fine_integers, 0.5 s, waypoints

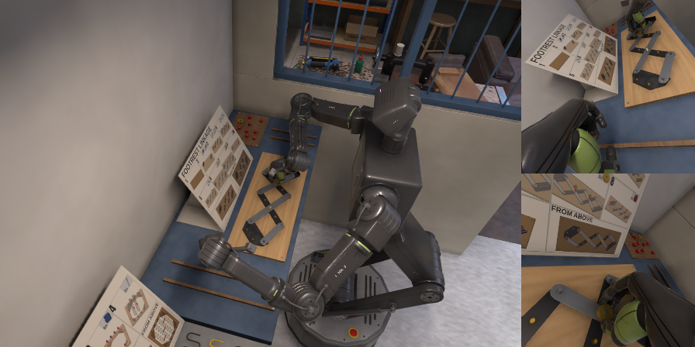R 381 -116 836, 0 0 -100, 67 -74 0, 15, tips 8 32 123, 25 62 125, 6 63 125, -10 43 56, -22 42 51. L 490 340 919, -1 0 -100, -38 93 0, 18, tips 17 -24 106, 17 -70 108, 6 -43 74, -10 -40 66, -21 -39 60. Base. Camera 270 936 1950, 12 -69 -71, -98 -21 4
38093,-11642,83574,-29302,-11246,-74,1540,792,3191,12299,2511,6155,12452,636,6306,12520,-1027,4293,5592,-2209,4189,5063,48993,34003,91922,6011,-30782,-3,1765,1665,-2412,10631,1681,-7045,10759,636,-4309,7388,-994,-4004,6587,-2116,-3876,5978,0,0,0

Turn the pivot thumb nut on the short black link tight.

38086,-11805,83687,-30131,-8858,70,52,2462,6747,10582,2068,4236,11629,549,4464,11643,-1040,4319,5585,-2143,4108,5128,48973,33971,91979,6008,-30784,14,1778,1638,-2326,10602,1668,-7100,10770,637,-4310,7399,-1002,-4042,6541,-2086,-3867,5984,12,-12,-1
